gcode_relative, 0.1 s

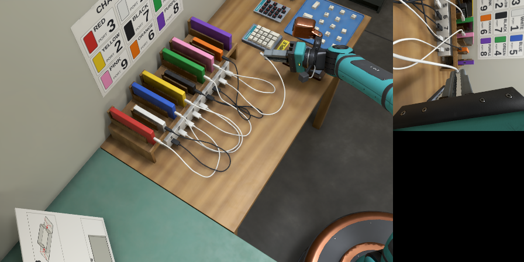R 693 -371 112, 96 22 -19, 15 17 97, 11. Camera 380 472 1199, 30 -39 -87, -86 -51 -6

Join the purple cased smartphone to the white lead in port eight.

G91 G1 X8.8 Y1.1 Z1.3 A2.1 B-1.5 C3.4 S0.0
